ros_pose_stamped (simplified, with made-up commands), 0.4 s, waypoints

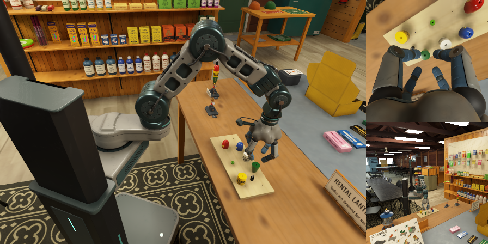R 225 -538 896, 0 1 -100, 79 -62 0, 46, tips 0 -32 157, 32 0 157, 0 32 157, -32 0 157. Base. Camera -453 -452 1505, 76 25 -60, 33 -94 2
pose: {position: {x: 0.2247, y: -0.5385, z: 0.8957}, orientation: {x: -0.900, y: -0.436, z: -0.002, w: 0.004}}
gripper: {position: 0.0456}
thumb: {thumb_x: 0.0000, thumb_y: -0.0323, thumb_z: 0.1573}
index: {index_x: 0.0323, index_y: 0.0000, index_z: 0.1574}
middle: {middle_x: 0.0000, middle_y: 0.0322, middle_z: 0.1571}
ring: {ring_x: -0.0324, ring_y: 0.0000, ring_z: 0.1572}
base: {forward: 0.0000, left: 0.0000, turn_left: 0.000}

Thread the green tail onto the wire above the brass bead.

pose: {position: {x: 0.2190, y: -0.5436, z: 0.8874}, orientation: {x: -0.902, y: -0.432, z: 0.001, w: 0.001}}
gripper: {position: 0.0461}
thumb: {thumb_x: 0.0000, thumb_y: -0.0325, thumb_z: 0.1574}
index: {index_x: 0.0328, index_y: 0.0000, index_z: 0.1574}
middle: {middle_x: 0.0000, middle_y: 0.0326, middle_z: 0.1573}
ring: {ring_x: -0.0328, ring_y: 0.0000, ring_z: 0.1574}
